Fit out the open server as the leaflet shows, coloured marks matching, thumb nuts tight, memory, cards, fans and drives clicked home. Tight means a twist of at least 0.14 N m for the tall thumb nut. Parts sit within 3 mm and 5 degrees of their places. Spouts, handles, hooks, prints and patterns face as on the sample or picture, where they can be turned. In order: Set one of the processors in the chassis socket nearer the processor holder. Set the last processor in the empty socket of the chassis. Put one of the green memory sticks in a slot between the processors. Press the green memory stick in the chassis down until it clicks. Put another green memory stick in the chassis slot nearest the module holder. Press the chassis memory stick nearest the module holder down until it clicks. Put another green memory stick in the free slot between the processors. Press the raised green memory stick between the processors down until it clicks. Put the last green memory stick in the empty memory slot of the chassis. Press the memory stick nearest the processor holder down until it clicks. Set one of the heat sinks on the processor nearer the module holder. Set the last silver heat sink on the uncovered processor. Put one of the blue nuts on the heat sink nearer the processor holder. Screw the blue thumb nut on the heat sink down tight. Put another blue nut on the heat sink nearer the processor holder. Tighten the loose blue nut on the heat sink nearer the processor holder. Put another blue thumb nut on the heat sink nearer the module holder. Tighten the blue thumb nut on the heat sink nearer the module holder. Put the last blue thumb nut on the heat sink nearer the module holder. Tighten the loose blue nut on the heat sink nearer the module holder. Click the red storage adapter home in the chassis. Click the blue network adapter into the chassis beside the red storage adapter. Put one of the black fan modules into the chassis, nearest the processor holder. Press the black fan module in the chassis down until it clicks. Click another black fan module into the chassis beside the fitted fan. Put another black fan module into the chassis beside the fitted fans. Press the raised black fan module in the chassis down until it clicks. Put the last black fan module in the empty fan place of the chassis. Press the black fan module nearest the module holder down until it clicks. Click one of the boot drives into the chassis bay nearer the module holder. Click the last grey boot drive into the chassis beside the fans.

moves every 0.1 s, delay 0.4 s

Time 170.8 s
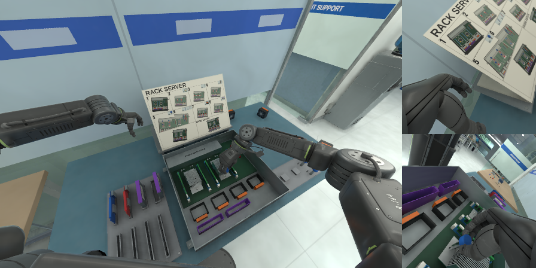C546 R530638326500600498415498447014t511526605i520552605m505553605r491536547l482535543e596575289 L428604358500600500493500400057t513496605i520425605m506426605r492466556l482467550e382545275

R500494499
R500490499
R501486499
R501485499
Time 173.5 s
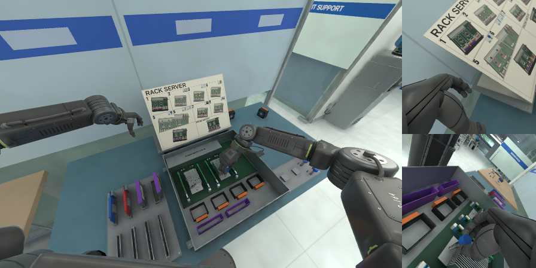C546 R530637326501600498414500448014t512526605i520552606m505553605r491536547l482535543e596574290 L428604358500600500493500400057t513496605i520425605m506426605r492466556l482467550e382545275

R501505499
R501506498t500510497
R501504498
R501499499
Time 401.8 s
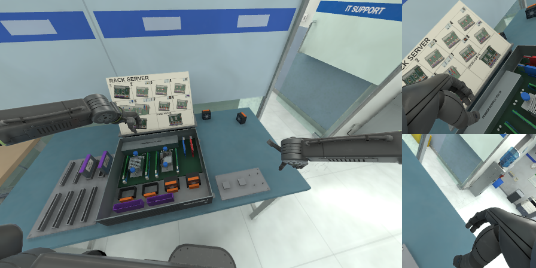C546 R595626326500600500591500542052t512507604i520572605m506572605r491533556l482533550e615536273 L428603358500600500492500400017t513476604i520446605m506445605r492466556l482467550e382543275

hold
hold
hold
hold
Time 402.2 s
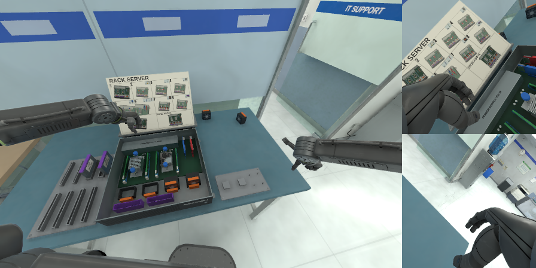C546 R610630326500600500596500528052t512507604i520572605m506572605r491533556l482533550e620543267 L428604358500600500492500400017t513476604i520446605m506445605r492466556l482467550e382543275

hold
B502500503
B507500513
R500499499 B514500528
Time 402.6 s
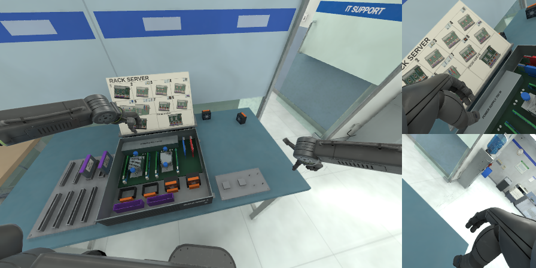C546 R611631327501600500596499527052t512507604i520572605m506572605r491533556l482533550e620544267 L428604358500600500492500400017t513476604i520446605m506445605r492466556l482467550e382543275

B522500542
B529500554
B534500564
B537500572
B539501576
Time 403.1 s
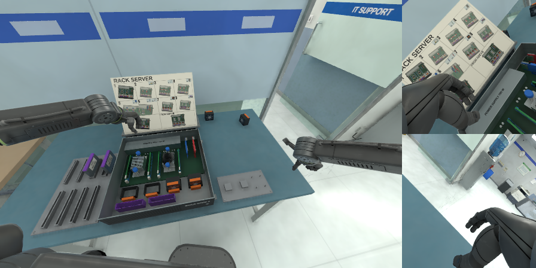C546 R610631327501600500596499527052t512507604i520572605m506572605r491533556l482533550e620544269 L428603359500600500492500400017t513476604i520446605m506445605r492466556l482467550e382543277

B539501576
B538501574
B535501568
B531501560
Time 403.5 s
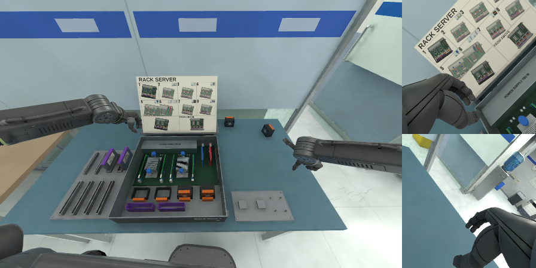C546 R610631327501600500596499527052t512507604i520572605m506572605r491533556l482533550e620544267 L428604358500600500492500400017t513476604i520446605m506445605r492466556l482467550e382543275

B525500549
B519500536
B511500521
hold
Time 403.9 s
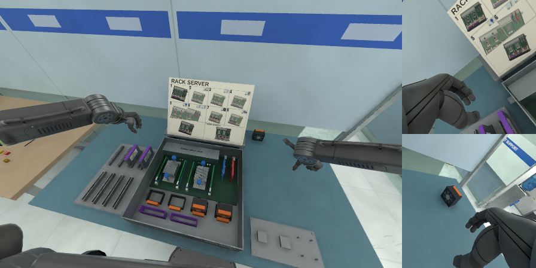C546 R611631326501600500596499527052t512507604i520572605m506572605r491533556l482533550e620544267 L428604358500600500492500400017t513476604i520446605m506445605r492466556l482467550e382543275

hold
hold
hold
hold
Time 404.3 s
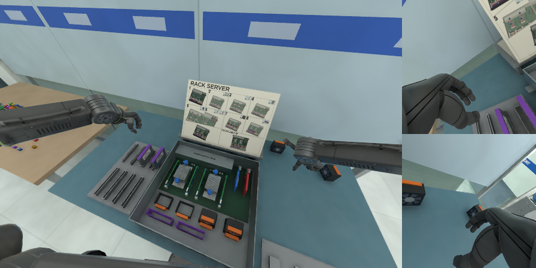C546 R611631326501600500596499527052t512507604i520572605m506572605r491533556l482533550e620544266 L428604358500600500492500400017t513476604i520446605m506445605r492466556l482467550e382543274

R510494501500503500500
R521488500500506500500
R538486501500511500500
R551490502500515500500e507508488
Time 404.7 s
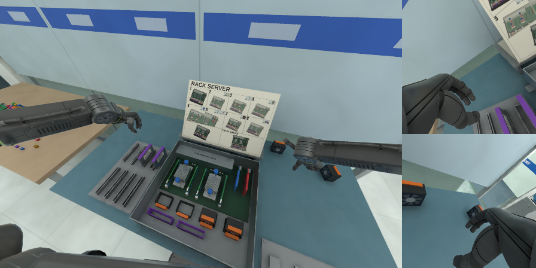C546 R611631327501600500596499527052t512507604i520572605m506572605r491533556l482533550e620544268 L428603358500600500492500400017t513476604i520446605m506445605r492466556l482467550e382543276

R561494503500517500500e505510492
R564498503500518500500e502509498
R565501503501518500500e500510502
R563503503501518500500e497512509
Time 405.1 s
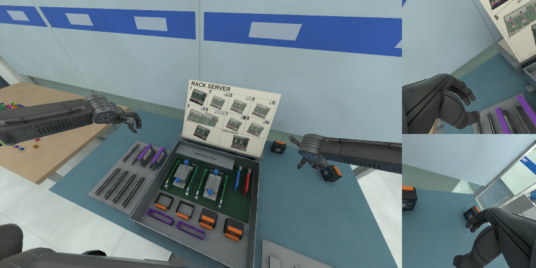C546 R617628327501600500598499521052t512507604i520572605m506572605r491533556l482533550e622543264 L428604358500600500492500400017t513476604i520446605m506445605r492466556l482467550e382543275

R560510503501517500500e493515516
R553516503501516500500e490519522
R539522502501512499500e488523521
R524523501500507499500e490523515
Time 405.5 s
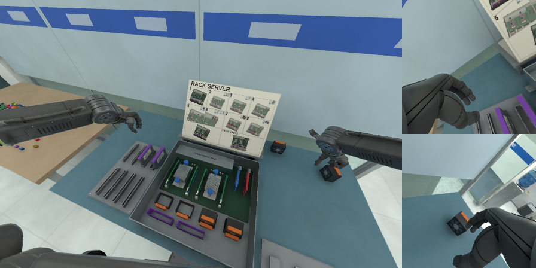C546 R638627328500600499600500501052t512507604i520572605m506572605r491533556l482533550e623546262 L428604358500600500492500400017t513476604i520446605m506445605r492466556l482467550e382543275

R511517500500503499500
hold
R500502499
hold
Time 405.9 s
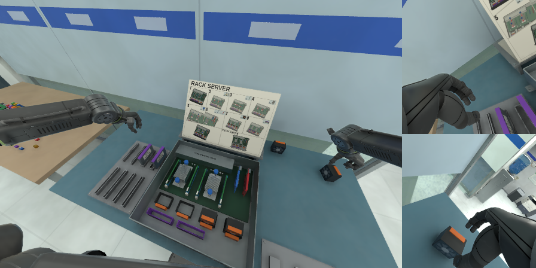C546 R656632330499600500598501482052t512507604i520572605m506572605r491533556l482533550e620552267 L428603358500600500492500400017t513476604i520446605m506445605r492466556l482467550e382543275

hold
hold
hold
hold
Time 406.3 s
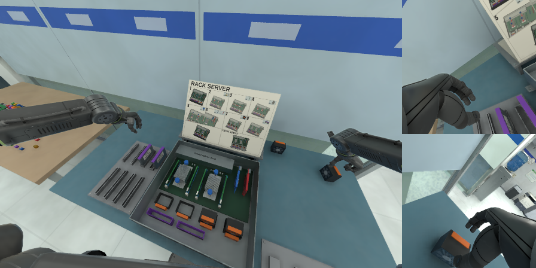C546 R659636330500600500598500479052t512507604i520572605m506572605r491533556l482533550e619556270 L428604358500600500492500400017t513476604i520446605m506445605r492466556l482467550e382543275

R499499499
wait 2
R498506498500497500500
R498513497501494500500
R498519497e500513497
R499520497
R499518498500499500500
